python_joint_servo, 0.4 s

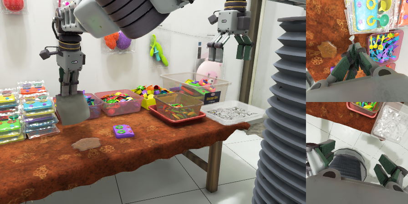R joints 74 28 -78 103 77 -97 73, 506 -21 630, 0 0 -100, 0 -100 0, 112. L joints 63 26 -42 36 44 -74 102, 804 422 520, 26 5 -96, 95 19 26, 2. Torso joints 31. Camera -24 567 724, 83 -48 -30, -50 -87 1
right.servo_j([1.292, 0.484, -1.366, 1.795, 1.342, -1.694, 1.272])
right.gripper.move(0.112)
left.servo_j([1.093, 0.446, -0.729, 0.636, 0.774, -1.285, 1.784])
left.gripper.move(0.002)
torso.move(0.031)

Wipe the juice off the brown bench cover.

left.servo_j([1.092, 0.446, -0.728, 0.636, 0.775, -1.285, 1.784])
left.gripper.move(0.004)
